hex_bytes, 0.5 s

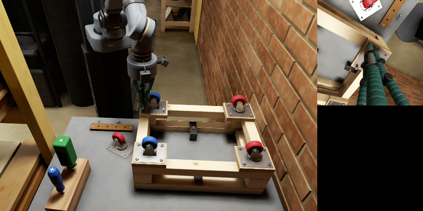R -51 584 694, -1 100 0, -95 -1 30, 9. Base. Camera 775, 1 65 76, 100 -1 0

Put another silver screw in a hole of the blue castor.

8087F786A800800800FF2800800800
